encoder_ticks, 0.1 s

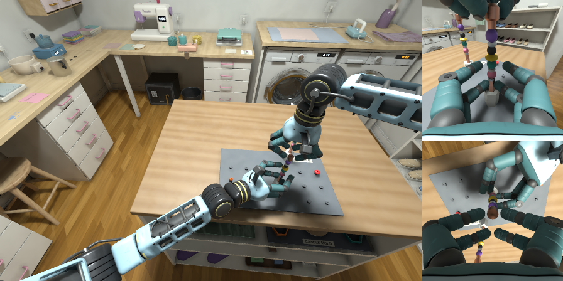R joints 107 45 -106 100 -79 84 153, 485 -185 154, 0 0 -100, 18 98 0, 20, tips 19 -18 108, 19 19 108, -19 10 108, -19 -11 107. L joints 19 9 -55 94 38 -14 73, 466 -180 82, 50 -86 -11, -87 -50 0, 32, tips 19 24 131, 19 -24 131, -19 -13 129, -19 9 128. Torso joints 720. Base. Camera 134 6 561, 69 6 -72, 9 -100 0
3260,2557,844,3183,1148,3002,3789,20,19,-18,108,19,19,108,-19,10,108,-19,-11,107,2265,2154,1417,3119,2481,1890,2876,32,19,24,131,19,-24,131,-19,-13,129,-19,9,128,720,0,0,2048

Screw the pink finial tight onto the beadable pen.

3252,2542,850,3181,1146,3002,3467,23,19,-19,109,19,19,109,-19,18,109,-19,-19,109,2265,2155,1415,3117,2483,1893,2875,32,19,24,131,19,-24,131,-19,2,122,-19,-4,121,721,0,0,2048
